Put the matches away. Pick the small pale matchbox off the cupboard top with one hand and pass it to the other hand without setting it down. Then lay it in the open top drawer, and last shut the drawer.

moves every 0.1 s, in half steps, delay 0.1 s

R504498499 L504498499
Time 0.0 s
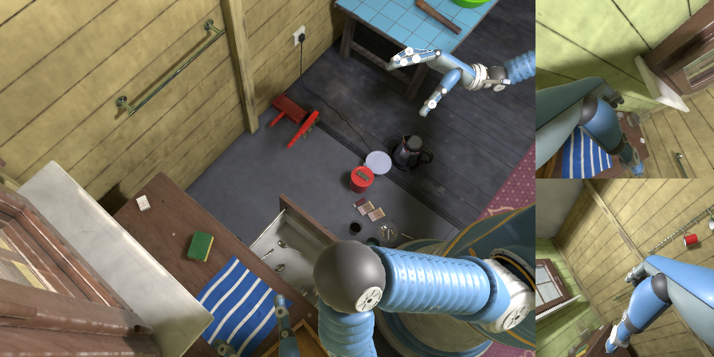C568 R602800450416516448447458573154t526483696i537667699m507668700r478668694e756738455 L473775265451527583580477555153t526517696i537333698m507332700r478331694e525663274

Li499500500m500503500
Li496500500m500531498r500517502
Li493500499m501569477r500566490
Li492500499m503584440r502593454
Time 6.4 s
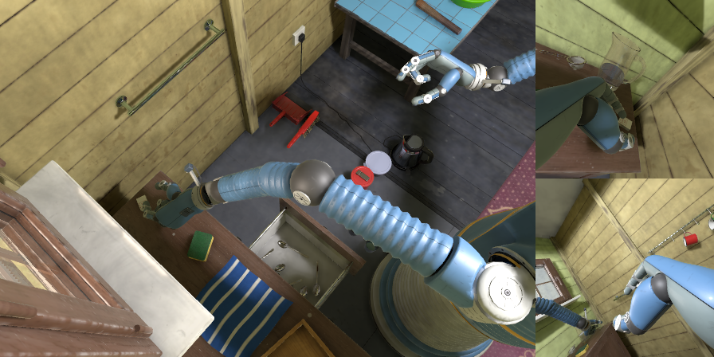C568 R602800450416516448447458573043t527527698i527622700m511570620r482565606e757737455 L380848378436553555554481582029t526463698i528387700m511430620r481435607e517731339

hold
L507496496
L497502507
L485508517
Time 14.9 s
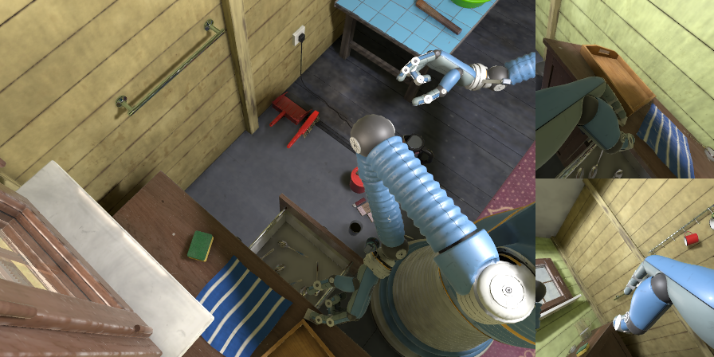C568 R602800450416516448446458573043t527527698i527622700m511570620r482565606e762745454 L519857286410544497490485598029t526464698i527386700m511430620r481435607e556740373

Re514560489 Li497495500
R503498495502498500500 L507510503
R501500485503492497500e484520501 L510510506
R496502474507482494500e462490512 L512508510
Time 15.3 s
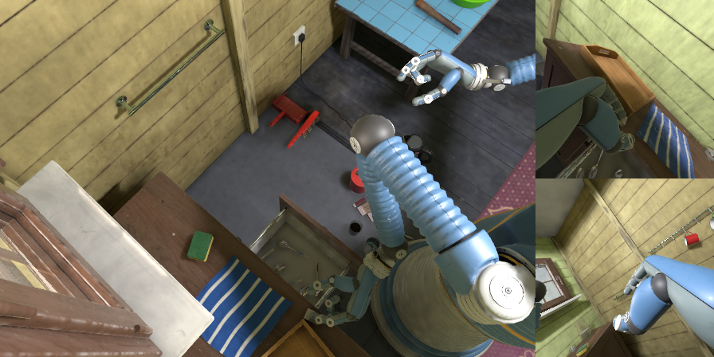C568 R602800450417517447446458573043t527527698i527622700m511570620r482565606e767752452 L519857286410544497490485598029t526464698i527387700m511430620r481435607e556740373

R492504461509474492500 L515506511
R487504450510468488500 L510500510
R483504442511464485500 L508490509
R482504434513462483500e413440523 L504472507505502497500i497496501
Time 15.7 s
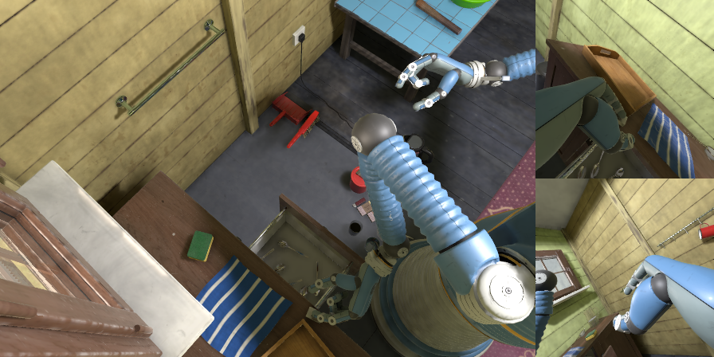C568 R601801444425522438435457563043t527527698i527622700m511570620r482565606e764749453 L520856287410544497489484598030t526464698i527386700m511430620r481435607e556739374

R481506430515460483500e407442522 L498452511505502495500
R480506425515460483500e396440520 L484442532508508488500i499502500
R477508421515462483500 L462450563510516479500i500504499
R473508414515462483500 L446464589515524472500i501505499
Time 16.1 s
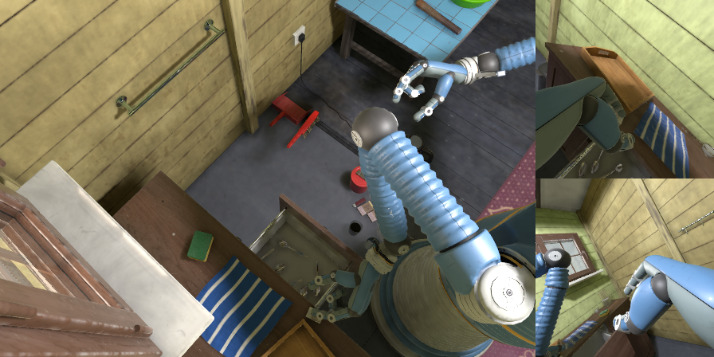C568 R598803433441532426421460546043t527527698i527622700m511570620r482565606e755740456 L519851290412548500491482598031t526464698i526383701m511430620r481435607e556731373

R468506409515462483500 L434474604516530468500e471348449
R462510400514462481500 L436480602515534464500
R458510392514462481500 L441482597513536465500
R455510385512464481500 L449478587510538463500
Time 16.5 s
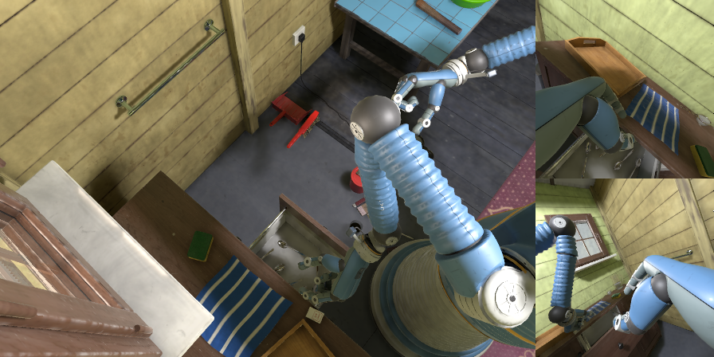C568 R594804419459542419410465527043t527527698i527622700m511570620r482565606e741731457 L510848306423561517501475597029t526464698i527386700m511430620r481435607e552708367

R454510381512468481500 L455478577509538463500
R452512379510472481500e350456477 L459474568507538464500
R450512382511476483500e351460471 L464474561507538464500
R450512382509478484500e358470467 L469472556504538462500
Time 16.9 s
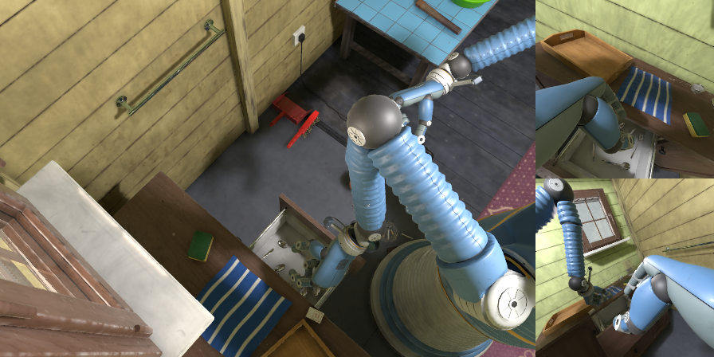C568 R588807401478549416404473509043t527527698i527622700m511570620r482565606e722722456 L503846319441574533514469594029t526464698i527386700m511430620r481435607e547688354

R448510382507482486500e363478464 L474470549504540462500
R448512382505486487500 L477468544502540463500
R446510383506490489500 L480468539501540465500
R444510383504494489500 L483468534501538465500
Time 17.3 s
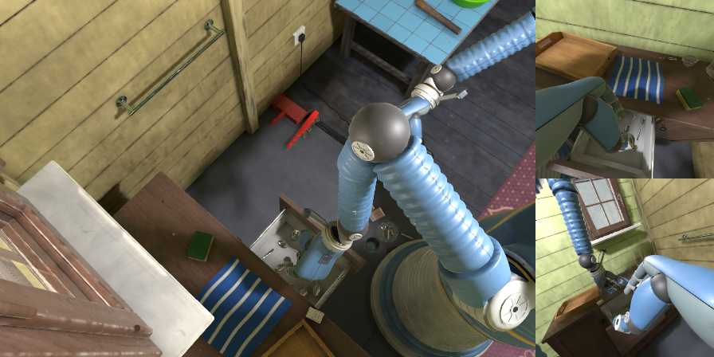C568 R580809384491553416402481498043t527527698i527622700m511570620r482565606e705716451 L500842327465583544525463589029t526464698i527386700m511430620r481435607e545672339

R444510383504496489500 L486468532499538465500
R445512385502500491500 L487466527499540465500
R445512385502502491500 L491466524497540466500
R443510385500506492500 L494464520497540466500
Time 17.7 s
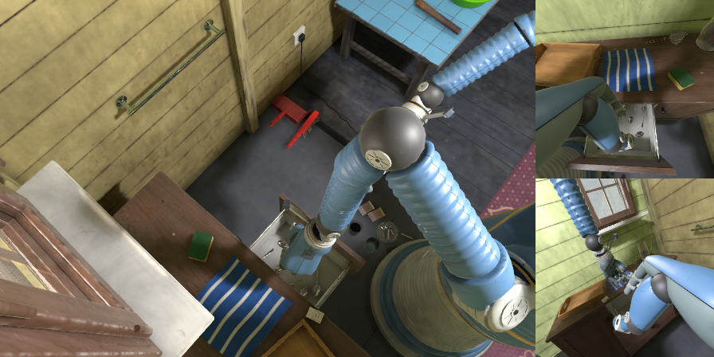C568 R572811367497555417401487495043t527527698i527622700m511570620r482565606e692715446 L499838333491587549535457583029t526464698i527386700m511430620r481435607e548662331

R443510385500508492500e412532460 L497464517497540466500
R441510386499510494500e418536460 L499464515495540466500
R441510386499512494500e423550463 L501464512495540466500
R441510388499514496500e429562466 L504464509495542466500
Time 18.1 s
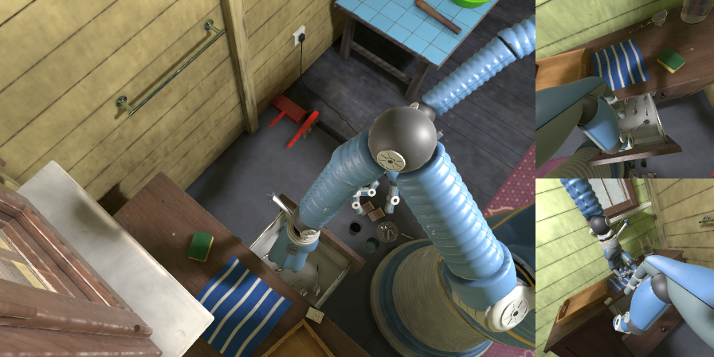C568 R563812350498555417400492497043t527527698i527622700m511570620r482565606e681718441 L500833335517587546543451576029t526464698i527386700m511430620r481435607e551658328

R442510390499518496500e439582472 L508466509495542466500
R442510390497520497500 L510466506495542466500
R442510390495522497500 L511466504495542466500
R442510390495522497500 L513466503495542466500
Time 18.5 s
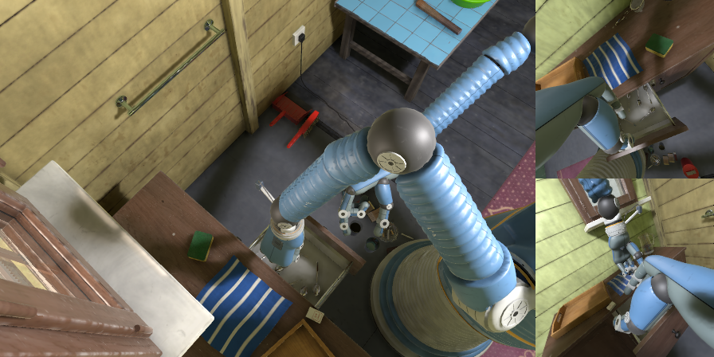C568 R553814333494555417400495504043t527527698i527622700m511570620r482565606e673727438 L502828336542583537549445567029t526464698i527386700m511430620r481435607e551657328

R440510390495524497500 L515466501495542466500
R440510390496526499500 L518466500495542466500
R440508390496528499500 L520466500495542466500
R438510393494530499500e469712413 L522466499493542467500
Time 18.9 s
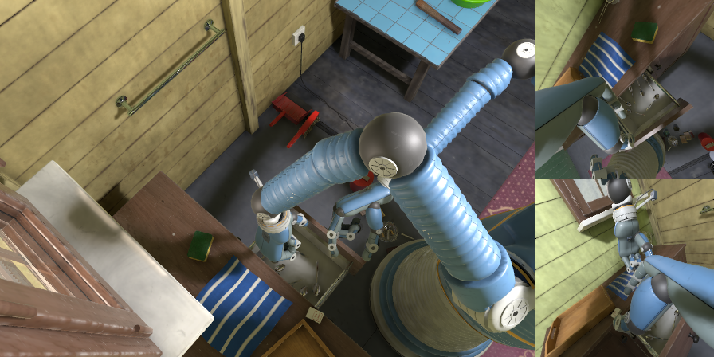C568 R543816316487554417401498514043t527527698i527622700m511570620r482565606e669748435 L504823336563575523553438558029t526464698i527387700m511430620r481435607e547659327

R439508395494532501500e465702393 L524464499493542469500
R439510398492534502500 L526466496493542469500
R443508404492532502500 L528466496493542469500
R447506415494530501500 L527470494494538471500
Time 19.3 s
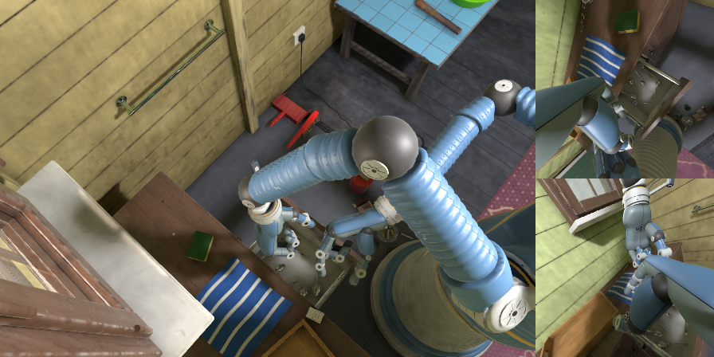C568 R533817301475553419404499528043t527527698i527622700m511570620r482565606e665777422 L508817334577564504554432549029t526464698i527387700m511430620r481435607e545661327

R456506430494526501500 L525476495496532474500
R469504449496520501500e475568411 L520484498498522482500
R484504471e485544440 L514490499
Re490522465 L508494500501506494500
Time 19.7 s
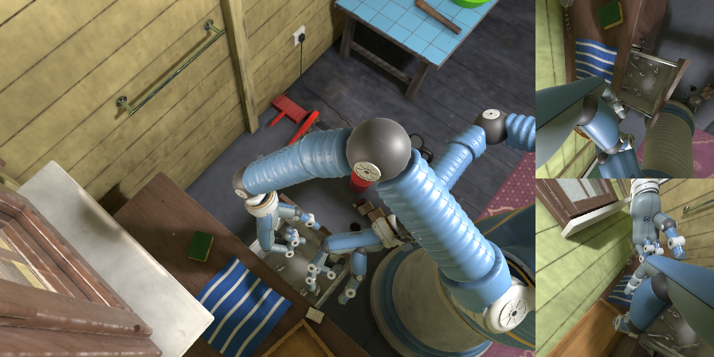C568 R525818290466551421408500540043t527527698i527622700m511570620r482565606e660793407 L511813332584554490553426543029t526464698i527387700m511430620r481435607e543664328

hold
hold
L504500499500500500500
L504498499
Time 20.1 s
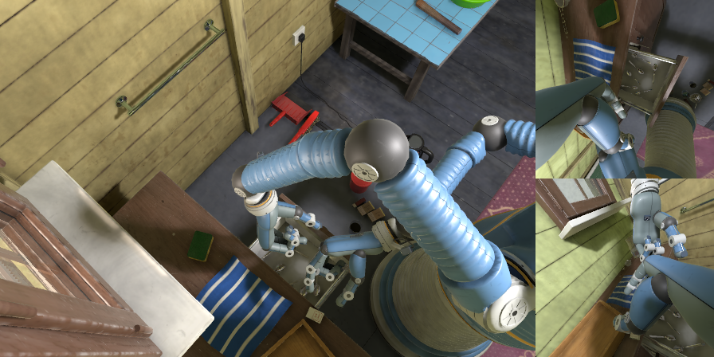C568 R524818290464550421409500542043t527527698i527622700m511570620r482565606e661797403 L512812333584552488552425541029t526464698i527387700m511430620r481435607e542665328

hold
R505500497
hold
R507502496
R505502497
hold
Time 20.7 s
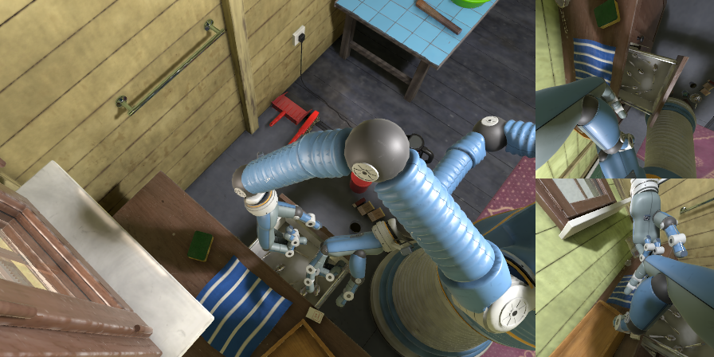C568 R525818289464550421409500542043t527527698i527622700m511570620r482565606e661798403 L512812332584552488552425542029t526464698i527387700m511430620r481435607e542664328

hold
hold
R503502497 L504502499
R503512497e487500495 L504512499e470546502
R504528499e487516495 L504528499e470562502
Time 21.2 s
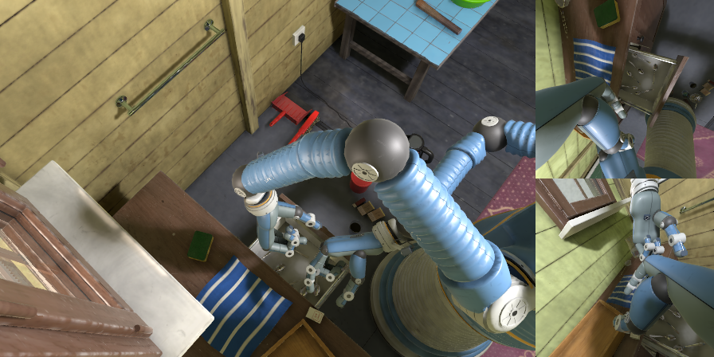C568 R525818289464550421409500542043t527527698i527622700m511570620r482565606e661798403 L512813332584552488552425542029t526464698i527387700m511430620r481435607e542664328

R506548499e487534495 L504546499e468580503
R504564499e489548494 L504562499e467594507
R504570499e490554494 L504568499e467600509
R503568497e488554492 L504568499e469598509
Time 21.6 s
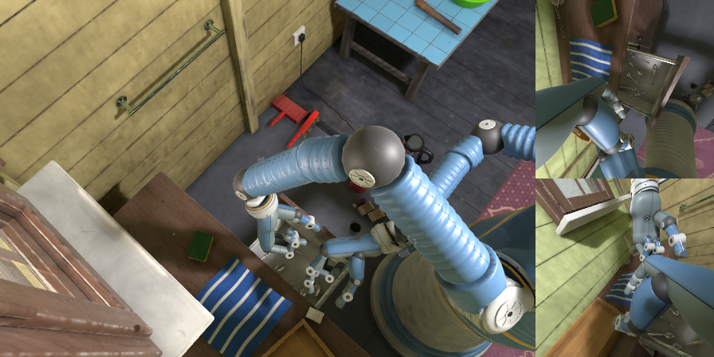C568 R525825289464550421409500542043t527527698i527622700m511570620r482565606e661803403 L512820333584552488552426542029t526464698i527387700m511430620r481435607e541670327

R503564497e489552494 L504562499e471596508
R505560497e487550495 L504558499e473592508
R505558497e487548495 L504556499e475592507
R504558499e487548495 L504556499e475592507
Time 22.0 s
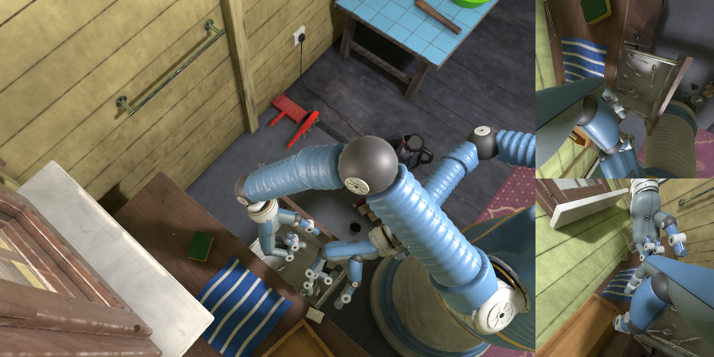C568 R525835289464550421409500542043t527527698i527622700m511570620r482565606e661812403 L512829332584552488552425542029t526464698i527387700m511430620r481435607e541680328

R504560499e487548495 L504558499e475592507
R504560499e487548495 L504558499e473592508
R503558497e487548495 L504558499e475590507
R503558497e487548495 L504558499e475592507
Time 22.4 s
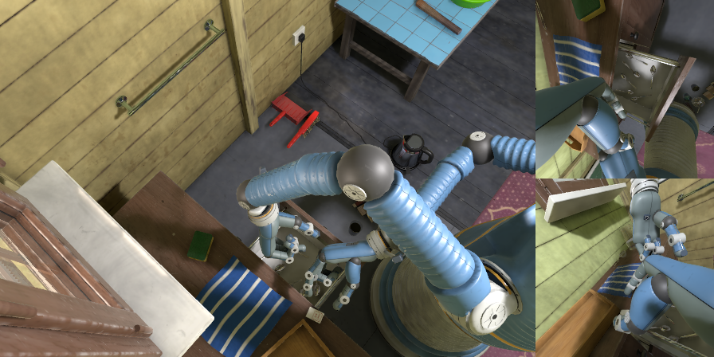C568 R525844289464550421409500542043t527527698i527622700m511570620r482565606e661821403 L512838332584552488552425542029t526464698i527387700m511430620r481435607e541689328

R503554497e485548495 L504554499e477590505
R504544499e485542497 L502544500e480582502
R504528499e485526497
Re485508497
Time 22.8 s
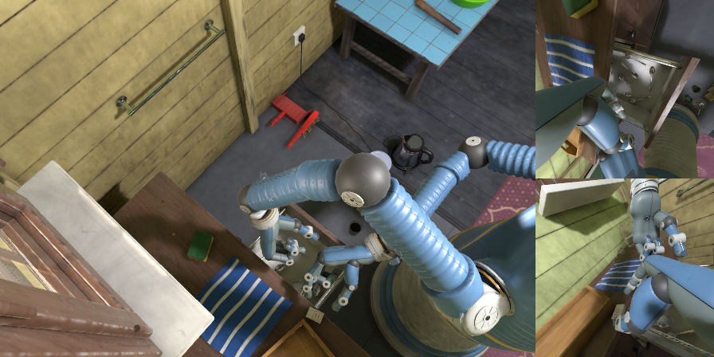C568 R525852289464550421409500542043t527527698i527622700m511570620r482565606e661830403 L512846332584552488552425542029t526464698i527387700m511430620r481435607e541697328

hold
hold
hold
hold
L504500499
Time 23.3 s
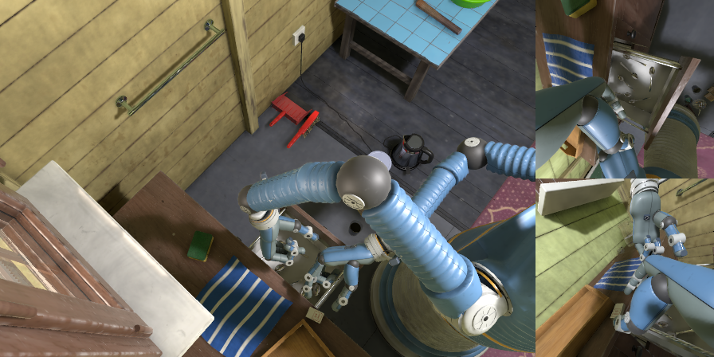C568 R525853289464550421409500542043t527527698i527622700m511570620r482565606e661832403 L512847332584552488552425542029t526464698i527387700m511430620r481435607e542700327

R503502497
R496506482502500500500
R487514466504498499500
R479524451506496499500
R475532448506496499500
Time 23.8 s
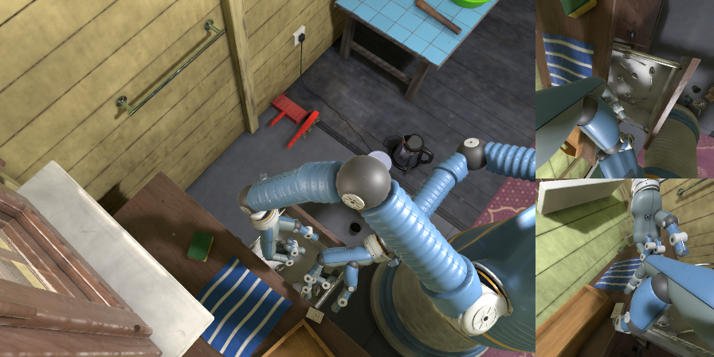C568 R524854288464550421409500541043t527527698i527622700m511570620r482565606e660832402 L512847332584552488552426542029t526464698i527387700m511430620r481435607e541700327

R481536457
R487536470
R496528482
hold
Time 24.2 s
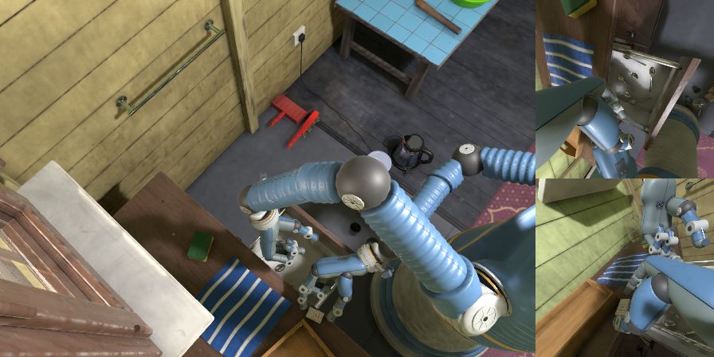C568 R520859281467553422408500539043t527527698i527622700m511570620r482565606e655831396 L512847332584552488552426542029t526464698i527387700m511430620r481435607e542700327

hold
hold
R503500497502500500500t500506500i500497500
Rt500514500i501489500
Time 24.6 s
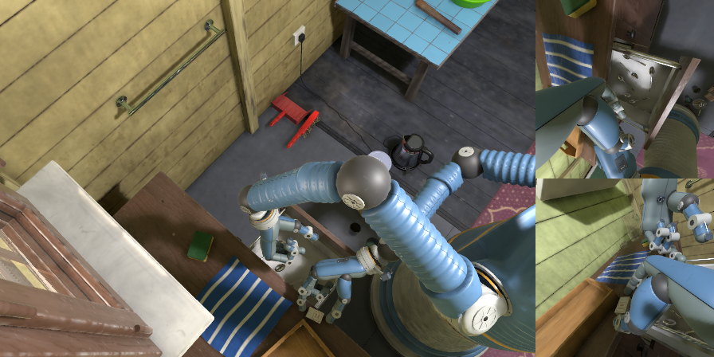C568 R520861280466552422408500540043t527527698i527622700m511570620r482565606e655832395 L512847332584552488552426542029t526464698i527387700m511430620r481435607e542700327

Rt499514500i501488500
Rt499507500i501489500
Rt499501500i499499500
Rt500504499i500497499m500500499r500500499
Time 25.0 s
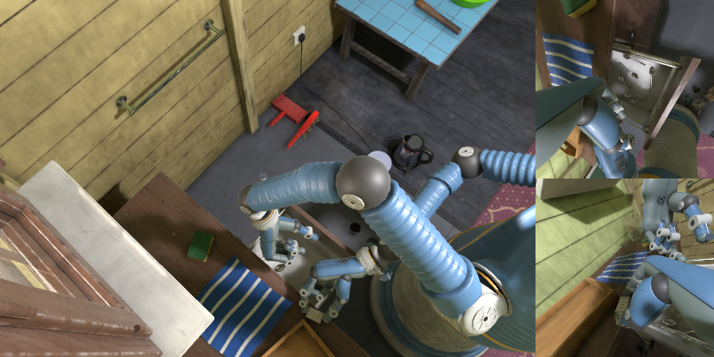C568 R520861280466553422408500540026t527539699i528612700m511570620r482565606e655832395 L512847332584552488552425542029t526464698i527387700m511430620r481435607e541700327

Rt500508498i501494498m500500495r500500495
Rt500510498i501491498m500499495
Rm500499495r500500495
R503488497m500500495r500500495
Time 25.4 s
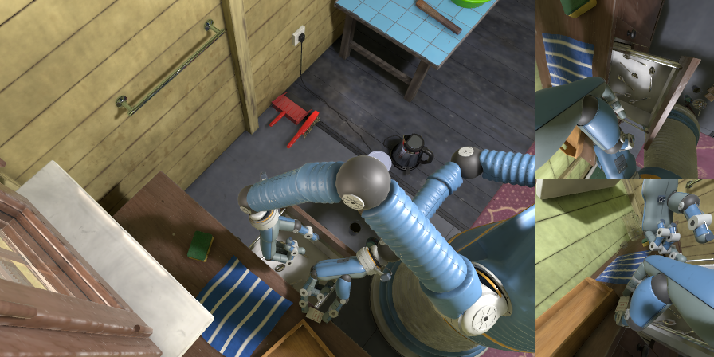C568 R520861280466553422408500540025t527540698i528612700m511569616r482565602e655832395 L512847332584552488552425542029t526464698i527387700m511430620r481435607e541700327

R503472497m500500495e485484495
R504446499m500500495r500501496
R504424501503498503500m500500495r500501496
R506420511513494512500m500500495r500501496
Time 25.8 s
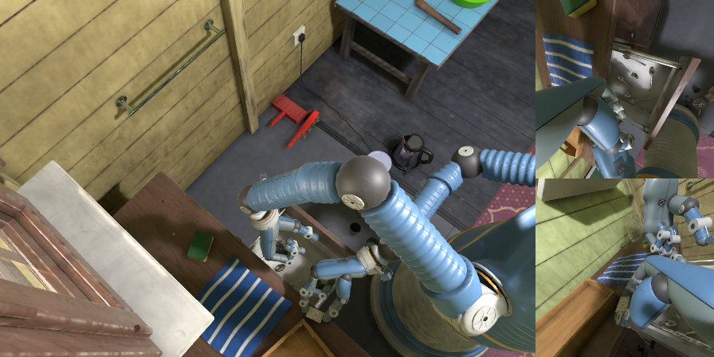C568 R520858280466553422408500540025t527540698i527612700m511569609r482565597e654831395 L512847332584552488552425542029t526464698i527387700m511430620r481435607e542700327

R510432520525488519500m500500495r500501496
R513454530532484526500e488438539
R513470534537482531500m500502497r499502497
R514484536538482533500
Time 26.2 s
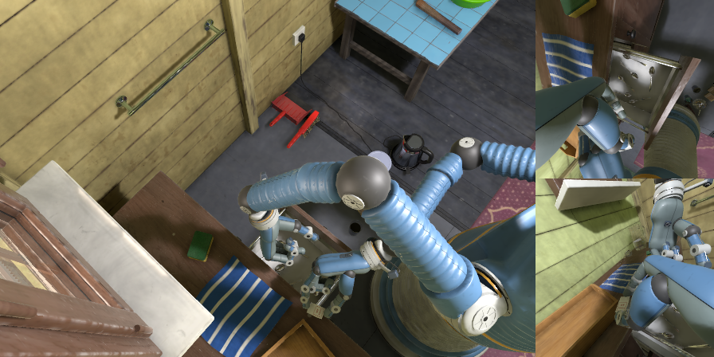C568 R521848283465557426407489536025t527540698i527612700m511569603r482567592e652823400 L512847332584552488552425542029t526464698i527387700m511430620r481435607e542700327

R514490536540482532500
R514496538540480532500
R516498537540480532500
R516500537540480532500e509470533
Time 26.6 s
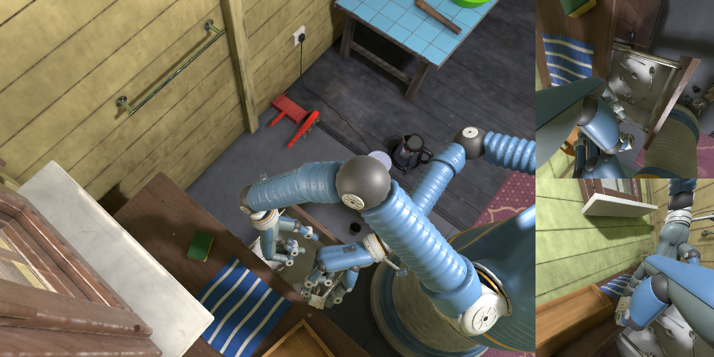C568 R522846289461565435408468523026t527540698i527612700m511571602r481568590e654817407 L512847332584552488552425542029t526464698i527387700m511430620r481435607e541700327

R516504537540480532500e512478528
R516504537538482533500e512482526
R514504538538482533500e512480526
R516506537538482533500e511482524
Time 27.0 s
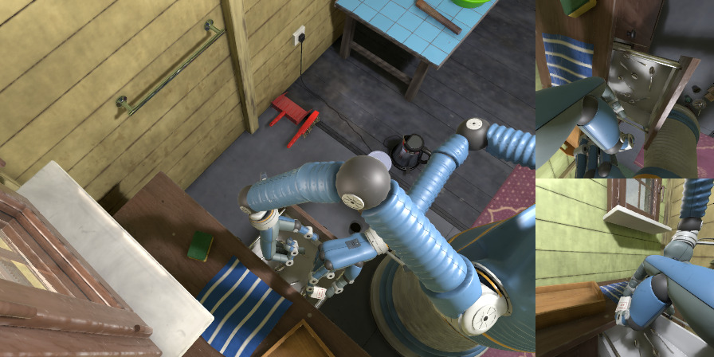C568 R523846296455571445414449505026t527540698i527612700m511571602r481568590e657814413 L512847332584552488552425542029t526464698i527387700m511430620r481435607e541700327

R516508537540482532500e513486522
R516508537540480532500e515488521
R516508535540480532500
R516510537540480532500
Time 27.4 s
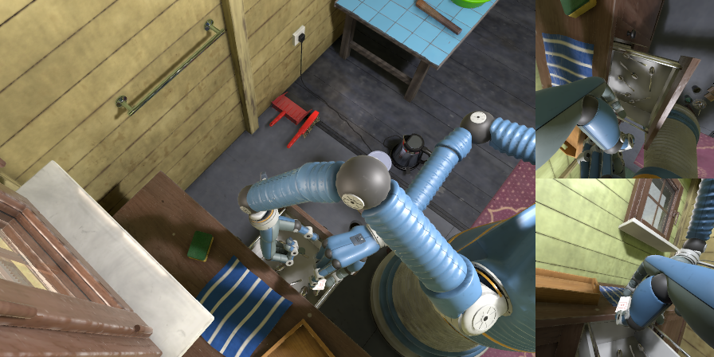C568 R525847302447572455425436486026t527540698i527612700m511571602r481568590e660812418 L512847332584552488552425542029t526464698i527387700m511430620r481435607e541700327

R516510537540482532500
R517512539540482532500
R517512539540482532500
R517512539539482530500
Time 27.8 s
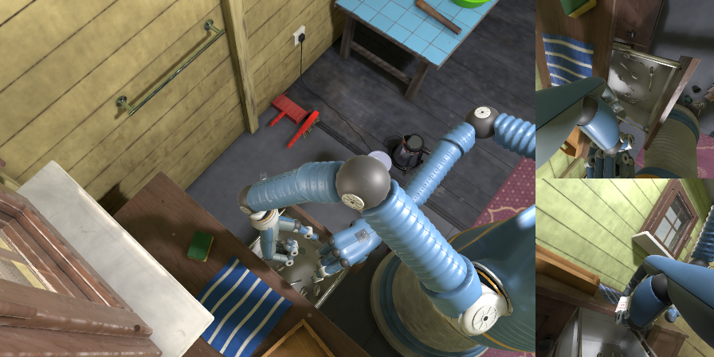C568 R526849308438570465439429465026t527540698i527612700m511571602r481568590e664812422 L512847332584552488552425542029t526464698i527387700m511430620r481435607e541700327

R515512540539482530500
R514510538539482530500
R515512540540482532500
R515512540540480532500
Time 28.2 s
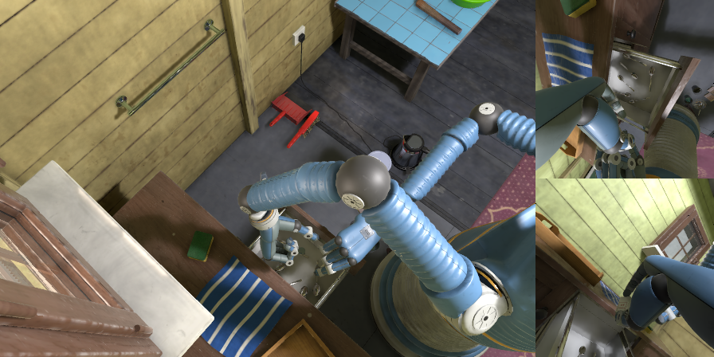C568 R528850315430566473455429445026t527540698i527612700m511571602r481568590e669813426 L512847332584552488552425542029t526464698i527387700m511430620r481435607e541700327

R517514541538480533500
R515514542538482533500 L504500501500500498500
R515512540538482533500 L505502503499498494500
R515512540537484531500
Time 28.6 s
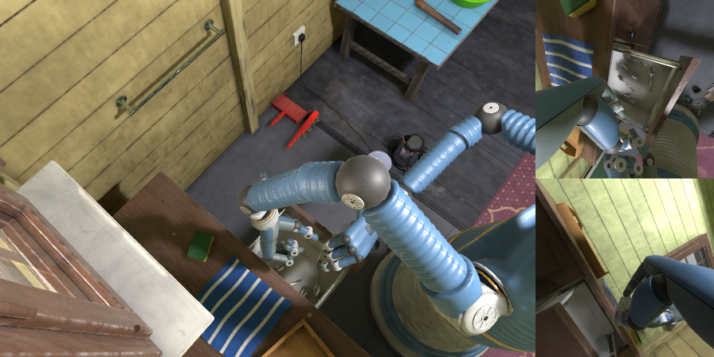C568 R529852321421558478474436428026t527540698i527612700m511571602r481568590e675818428 L512847332584552488552425542029t526464698i527387700m511430620r481435607e541700327

R512512538537484529500 L502502502
R511512534532486524500
R510508527525488521500
R508506517517492513500e503526485
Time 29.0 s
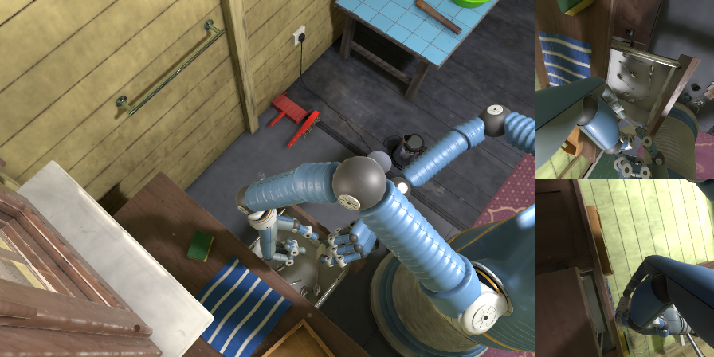C568 R530853327415548481490448415026t527540698i527612700m511571602r481568590e680823428 L512848333586550489550424543029t526464698i527387700m511430620r481435607e540701327

Re495516487
hold
hold
hold
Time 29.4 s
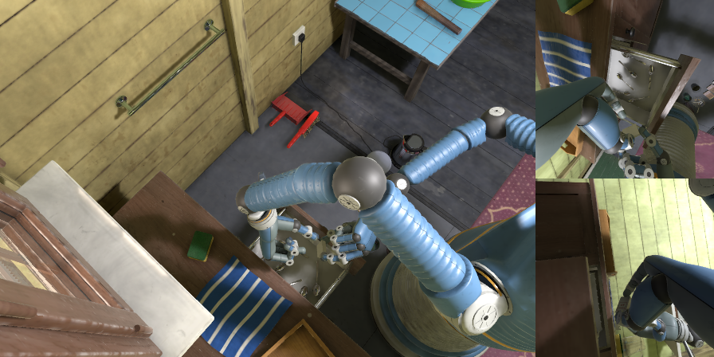C568 R531854330413545481496454411026t527540698i527612700m511571602r481568590e682826428 L512848333586550489550424543029t526464698i527387700m511430620r481435607e539701327

hold
hold
hold
R502494498 L506498499
L506496499
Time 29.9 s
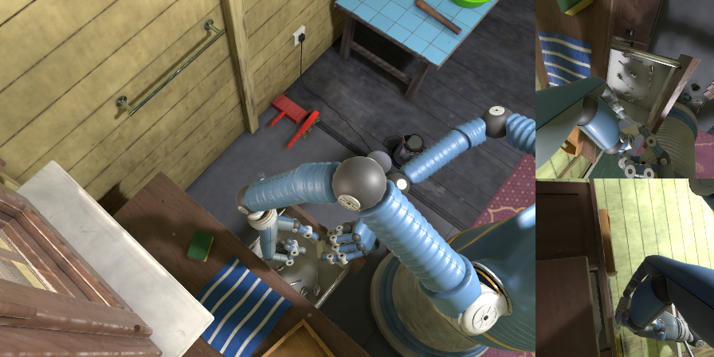C568 R531854330413545481496454411026t527540698i527612700m511571602r481568590e682825428 L512848333586550489550424543029t526464698i527387700m511430620r481435607e540701327

hold
hold
hold
L520506496
L535514490
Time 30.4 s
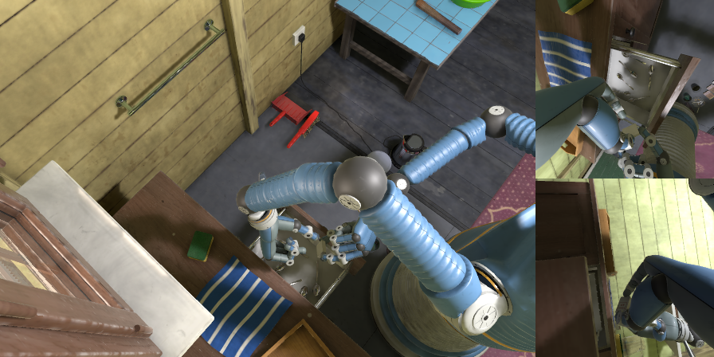C568 R530853330413545481496454411026t527540698i527612700m511571602r481568590e682825428 L512848333586550489550424543029t526464698i527387700m511430620r481435607e540701327

L548520486502500500500
L550520485
L544518486502500500500
L537514490
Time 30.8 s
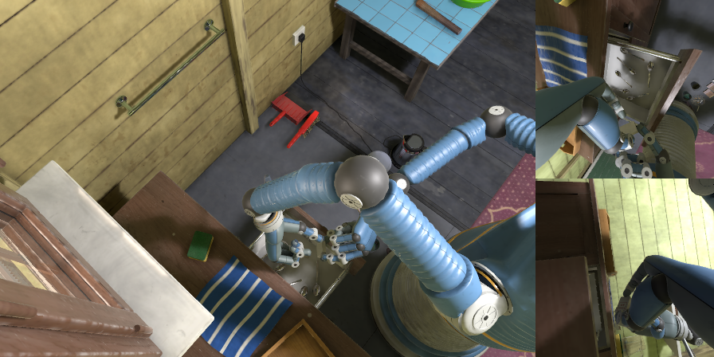C568 R530853330413545481496454411026t527540698i527612700m511571602r481568590e682825428 L518850331586550489549424542029t526464698i527387700m511430620r481435607e541700327

L525510493
hold
hold
hold
